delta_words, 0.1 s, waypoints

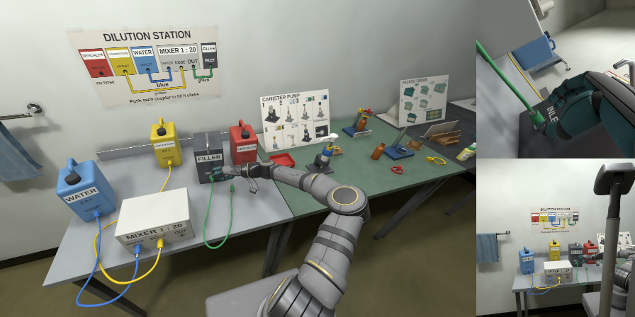R -85 582 552, -61 74 28, -78 -62 -8, 31, tips 13 17 104, 20 61 106, 5 61 105. Base. Camera 658, 0 65 76, 100 0 0

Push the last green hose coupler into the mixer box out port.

R right 20 up 20 tipaway 2 cw 2 tipright 20 open 1t500500500i500500500m500500500 B499499500
